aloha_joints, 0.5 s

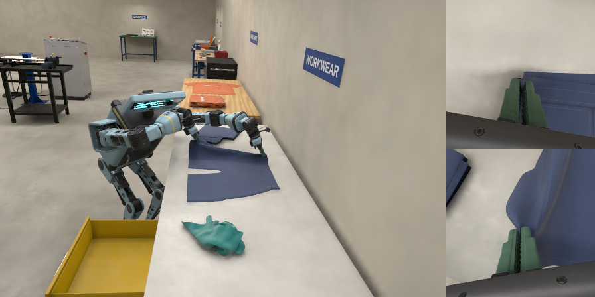R joints 142 5 -77 95 99 -73 28, 449 152 911, 5 49 -87, 91 -38 -16, 4. L joints 139 27 -92 42 73 -80 49, 788 380 854, 38 26 -89, 56 -83 -1, 6. Torso joints 203. Base. Camera 1682 -1123 1614, -58 72 -39, 76 64 5
[2.426, 0.471, -1.599, 0.734, 1.270, -1.403, 0.858, 0.06, 2.473, 0.083, -1.345, 1.658, 1.735, -1.276, 0.493, 0.04, 0.203, 0.000, 0.000, 0.000]

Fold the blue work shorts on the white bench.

[2.434, 0.406, -1.589, 0.624, 1.272, -1.412, 0.816, 0.06, 2.477, 0.146, -1.266, 1.558, 1.844, -1.349, 0.410, 0.00, 0.208, 0.000, 0.000, 0.000]
